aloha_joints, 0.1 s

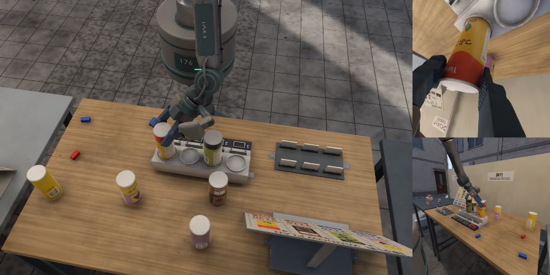R joints -15 40 108 -73 38 130, 638 10 172, 40 -50 -77, 79 61 1, 61. Torso joints 313. Base. Camera 1201 236 1017, -57 -10 -81, -16 99 -1
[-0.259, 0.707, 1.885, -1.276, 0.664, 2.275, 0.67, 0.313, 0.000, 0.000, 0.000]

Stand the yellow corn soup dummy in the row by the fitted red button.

[-0.260, 0.708, 1.883, -1.274, 0.665, 2.272, 0.78, 0.313, 0.000, 0.000, 0.000]
